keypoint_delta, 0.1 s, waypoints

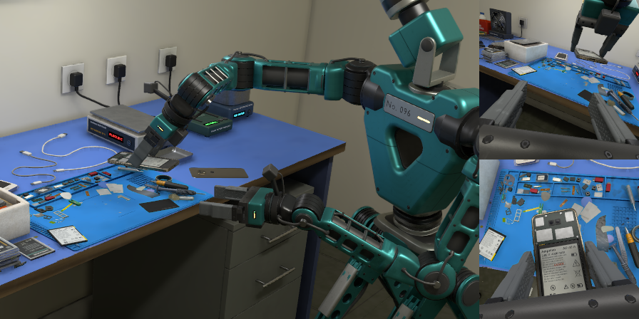R -154 654 1700, -51 84 19, 35 0 94, 71. L 11 695 1575, -95 9 30, 30 0 96, 87. Camera 1559, 4 35 93, 100 -10 0

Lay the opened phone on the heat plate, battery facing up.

R498505529504500500492499491 L507501497501500500499499501
